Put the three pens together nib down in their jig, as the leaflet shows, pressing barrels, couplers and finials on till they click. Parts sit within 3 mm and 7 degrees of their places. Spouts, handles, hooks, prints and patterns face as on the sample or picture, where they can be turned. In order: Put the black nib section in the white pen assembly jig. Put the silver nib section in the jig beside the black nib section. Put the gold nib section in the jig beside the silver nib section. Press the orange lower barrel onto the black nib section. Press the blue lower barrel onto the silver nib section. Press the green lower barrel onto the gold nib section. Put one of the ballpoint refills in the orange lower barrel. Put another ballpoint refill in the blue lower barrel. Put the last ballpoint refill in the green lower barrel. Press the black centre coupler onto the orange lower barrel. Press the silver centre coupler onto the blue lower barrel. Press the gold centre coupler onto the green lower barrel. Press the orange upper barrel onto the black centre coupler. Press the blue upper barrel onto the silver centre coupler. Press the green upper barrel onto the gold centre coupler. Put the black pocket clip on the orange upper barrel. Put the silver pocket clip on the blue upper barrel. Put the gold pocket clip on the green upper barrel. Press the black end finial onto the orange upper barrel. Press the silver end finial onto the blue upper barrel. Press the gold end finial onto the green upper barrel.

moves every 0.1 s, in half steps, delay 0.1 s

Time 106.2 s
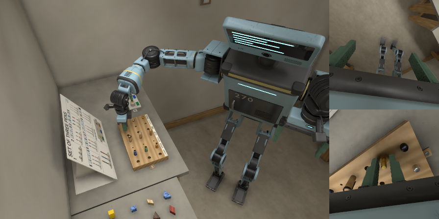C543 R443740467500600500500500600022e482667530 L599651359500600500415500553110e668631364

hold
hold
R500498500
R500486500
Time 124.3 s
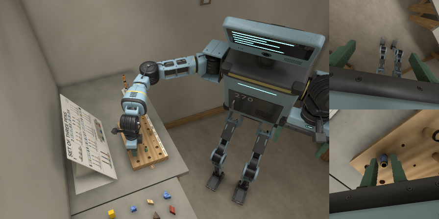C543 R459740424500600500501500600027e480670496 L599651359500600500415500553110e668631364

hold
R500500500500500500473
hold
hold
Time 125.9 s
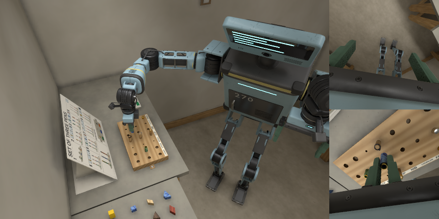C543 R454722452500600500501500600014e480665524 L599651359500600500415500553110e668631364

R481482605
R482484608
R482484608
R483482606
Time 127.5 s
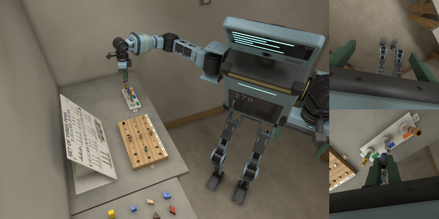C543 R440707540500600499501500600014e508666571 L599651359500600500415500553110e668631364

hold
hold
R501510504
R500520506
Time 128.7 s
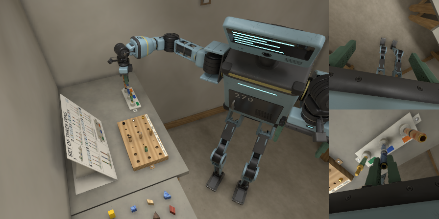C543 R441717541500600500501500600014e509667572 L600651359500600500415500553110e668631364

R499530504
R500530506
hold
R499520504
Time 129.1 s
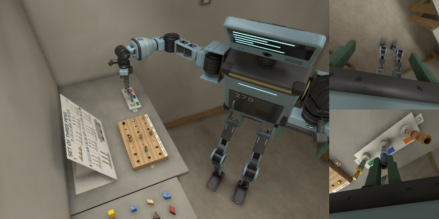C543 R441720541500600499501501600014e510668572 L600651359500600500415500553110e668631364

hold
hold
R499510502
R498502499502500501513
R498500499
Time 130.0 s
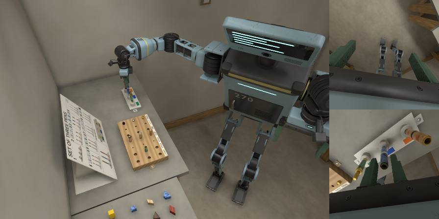C543 R440720541500600500501500600027e510668573 L599651359500600500415500553110e668631364

R500478500
R500468500
R501462496e495502496
R509472473
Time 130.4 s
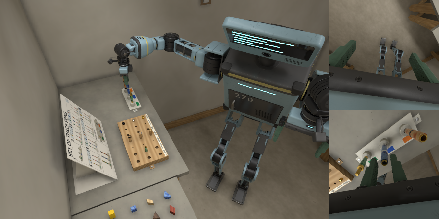C543 R440715541500600500501500600027e510667572 L599651359500600500415500553110e668631364

R515486446
R523500421
R528510406
R531516399e471504474
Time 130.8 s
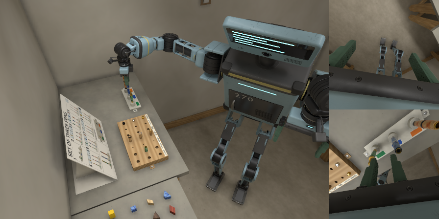C543 R444711530499600500501500600027e507667571 L599651359500600500415500553110e668631364

R531518397
R529518398
R531518399
R531518399
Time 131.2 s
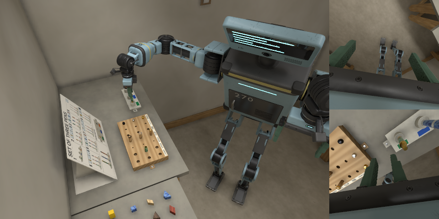C543 R450715507499600500501500600027e501666564 L599651359500600500415500553110e668631364

R531518399
R531516399
R531516399
R531516399498500499500
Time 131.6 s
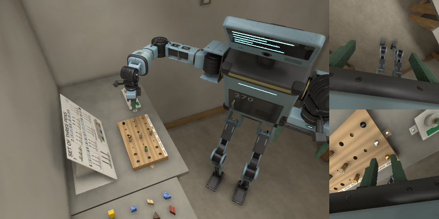C543 R457719485500600501501499600027e492665552 L599651359500600500415500553110e668631364

R531518399
R530516400
R531516399e470494412
R531516399
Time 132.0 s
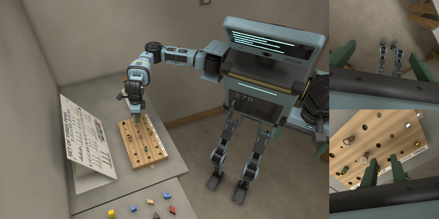C543 R463723462500600500501500600027e484665536 L599651359500600500415500553110e668631364

R530516400
R530522400
R528524406
R522524432
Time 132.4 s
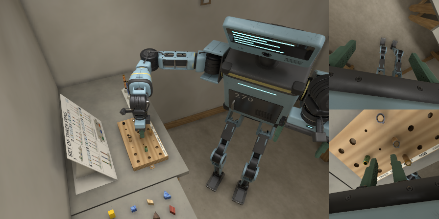C543 R469727440500600500501500600027e479664515 L599651359500600500415500553110e668631364

R512522462
R503514484
hold
R500500500
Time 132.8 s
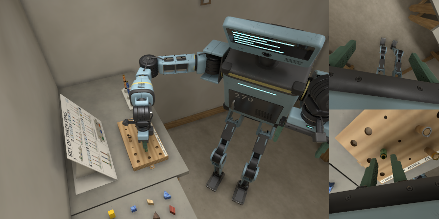C543 R472731430500600500501500600027e479666505 L599651359500600500415500553110e668631364

hold
R500502500
R500522500
R500544500
R500544500
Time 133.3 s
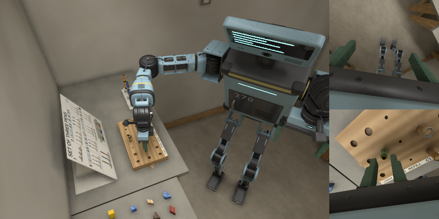C543 R472733430500600500501500600027e479667505 L599651359500600500415500553110e668631364

R500532500
R500514500
hold
R500500500
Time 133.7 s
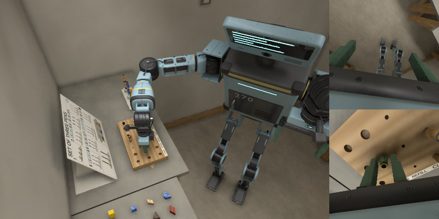C543 R472740429500600500501500600027e479669504 L599651359500600500415500553110e668631364

R500500500500498500473
hold
hold
hold
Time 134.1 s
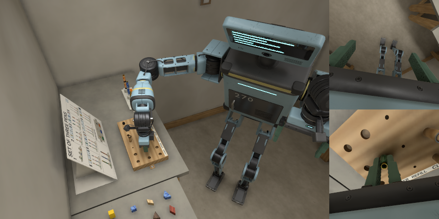C543 R472740430500600500500500600014e479669504 L599651359500600500415500553110e668631364

R500490500
R500472500
R496456511e499478516
R490446530e498474531
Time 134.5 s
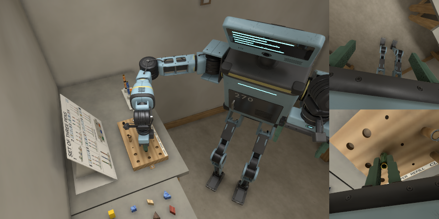C543 R472736430500600500500500600014e479668504 L599651359500600500415500553110e668631364

R485446554
R477456577
R472464592
R473474596
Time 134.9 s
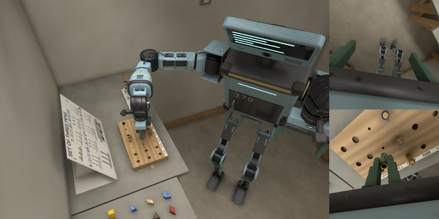C543 R469725443500600500500500600014e479664516 L599651359500600500415500553110e668631364

R474478594
R473478596
R473478596
R471478596
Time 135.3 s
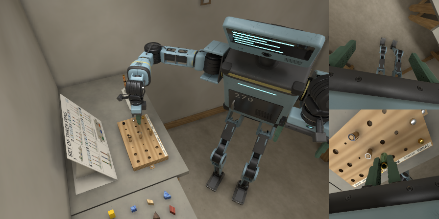C543 R463720465500600500500500600014e484664536 L599651359500600500415500553110e668631364

R471478596
R474478594
R473476596
R471476596
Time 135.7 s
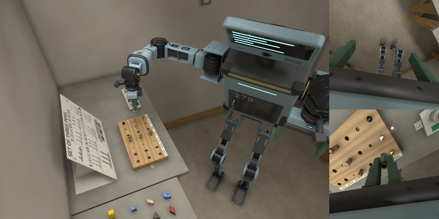C543 R457715486500600500500500600014e491665552 L599651359500600500415500553110e668631364

R471478596e535510549
R473480596e534514543
R474480594e536510539
R474478593e528508530
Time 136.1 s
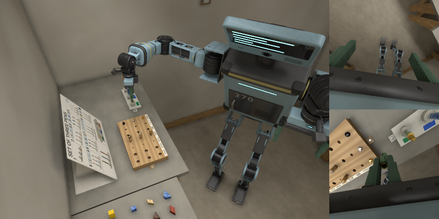C543 R451710507500600499500501600014e500667563 L599651359500600500415500553110e668631364

R477482579
R482486555500502500500
R492494531
R496498511
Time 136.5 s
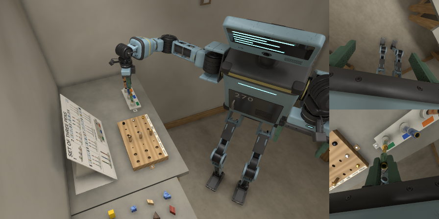C543 R447707523500600499501501600014e505668569 L599651359500600500415500553110e668631364

R499498502502500501500
hold
hold
R499512496
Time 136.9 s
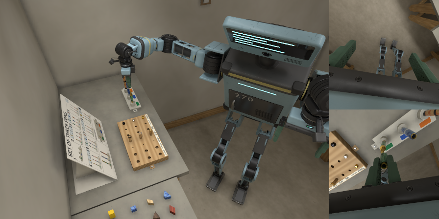C543 R447707523500600500501500600014e506668569 L599651359500600500415500553110e668631364

R501522492
R500524494
R501524498
R500522500
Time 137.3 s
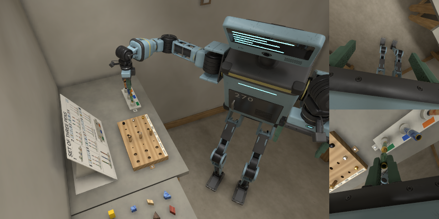C543 R447711522500600500501500600014e506667569 L599651359500600500415500553110e668631364

R500520500
R501522504
R501524509
R502526507
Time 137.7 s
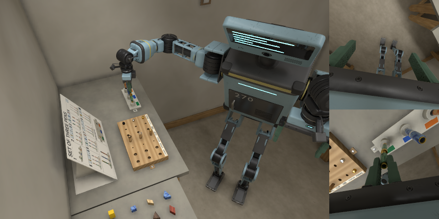C543 R447716523500600500501500600014e506667570 L599651359500600500415500553110e668631364

R501532504e503508503
R501530504
R500528506
hold
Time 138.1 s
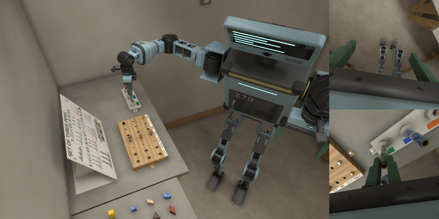C543 R447719523500600499500501600014e507668570 L600651359500600500415500553110e668631364

R499520504
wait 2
R499510502
R498502499501500498513
R498500499
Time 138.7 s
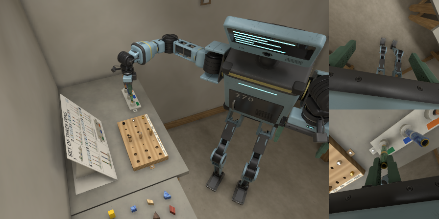C543 R447719523500600499501501600014e507668570 L600651359500600500415500553110e668631364

hold
hold
R501496498
R500488500
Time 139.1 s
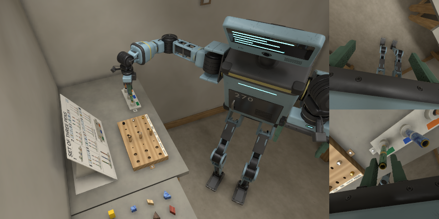C543 R447719523500600499501501600027e507668570 L599651359500600500415500553110e668631364

R500478500
R500468500
R500462494
R500472473
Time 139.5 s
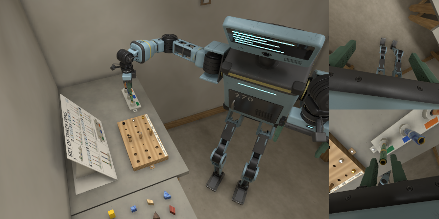C543 R447715523500600499501501600027e507667570 L599651359500600500415500553110e668631364

R503488446e476500477
R505502420e462500462
R504512403e457494452
R505518394e455490445
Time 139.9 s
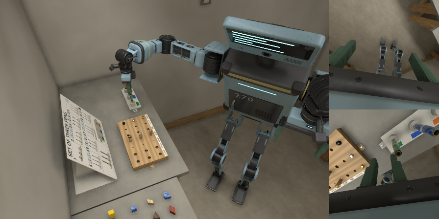C543 R448711512500600500500500600027e502667565 L599651359500600500415500553110e668631364

R507520395
R507520395
R506520397
R507520395
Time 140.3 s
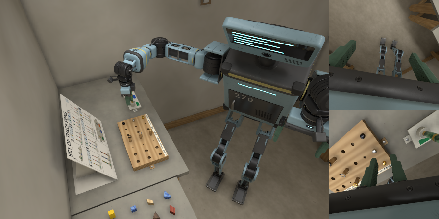C543 R448715489500600500501500600027e491665552 L599651359500600500415500553110e668631364

R507520395
R506520397e467492420
R506524397
R505528401
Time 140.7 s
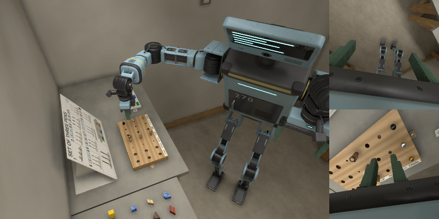C543 R450720466501600500501500600027e483664534 L599651359500600500415500553110e668631364

R506536411
R504534436
R503532465
R500518487
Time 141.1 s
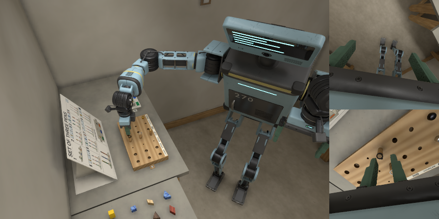C543 R451727447501600500501500600027e479664517 L599651359500600500415500553110e668631364

hold
hold
hold
R500512500
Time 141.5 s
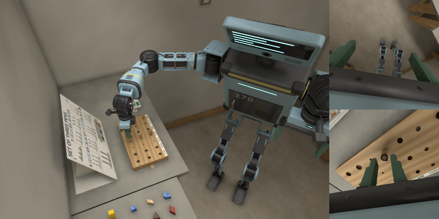C543 R450729446500600500501500600027e479665516 L599651359500600500415500553110e668631364

R502522501
R502522501
R500514500
hold
